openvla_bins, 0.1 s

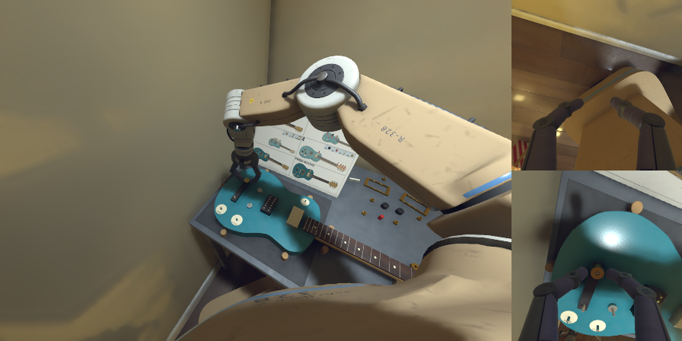R -36 33 648, 0 66 75, 97 18 -16, 26, tips 0 -22 146, 0 21 146. L -321 726 577, 0 66 75, 22 -74 64, 40, tips 0 28 146, 0 -28 147. Base. Head -20 49. Camera 1343, 0 -66 -75

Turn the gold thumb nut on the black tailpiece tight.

128 128 128 128 101 97 54 128 128 128 128 128 128 128 128 128 128 128 128 81 128 128 128 128 128 128 128 128 128 128 128
